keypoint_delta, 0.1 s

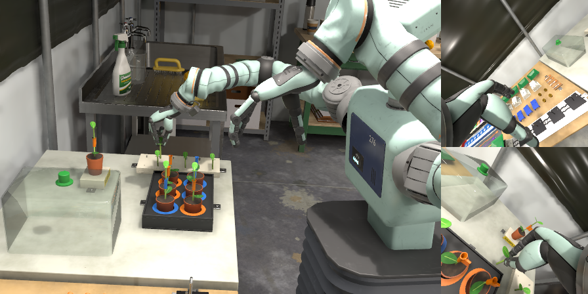R -132 544 1265, -1 100 0, -100 -1 6, 0, tips 13 31 105, 14 44 106, 6 37 60. L 89 271 669, 0 100 0, 99 0 13, 81, tips 13 10 103, 18 -89 104, 3 -90 105. Base. Camera 704, 3 40 92, 100 -7 0

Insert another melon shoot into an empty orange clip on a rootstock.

R517485461507499501498499501t500503499i500496499m500500500 L500500500 B500500500
